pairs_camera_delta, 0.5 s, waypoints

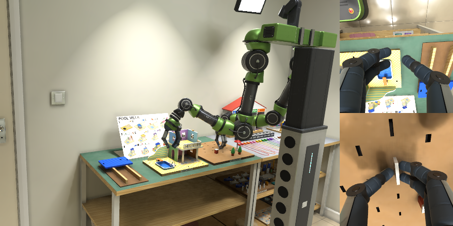R 387 252 2178, 2 100 8, 56 6 -83, 8, tips 0 -13 146, 12 12 146, -12 12 147. L 7 178 1576, -5 98 19, -91 3 -42, 18, tips 0 18 146, 12 -17 147, -12 -17 147. Base. Camera 680, 5 -98 -19

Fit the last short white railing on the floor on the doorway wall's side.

R: position x=+0 y=-12 z=-2 rotation rx=+0.1 ry=+0.0 rz=+0.1 grip=-8 thumb thumb_x=+0 thumb_y=+8 thumb_z=-3 index index_x=+0 index_y=-5 index_z=-1 middle middle_x=+0 middle_y=-6 middle_z=-1 | L: position x=+0 y=+0 z=+0 rotation rx=+0.2 ry=-0.1 rz=-0.1 grip=-1 thumb thumb_x=+0 thumb_y=+0 thumb_z=+0 index index_x=+0 index_y=+0 index_z=+0 middle middle_x=+0 middle_y=+0 middle_z=+0 | base forward=+0 left=-1 turn_left=+0.0
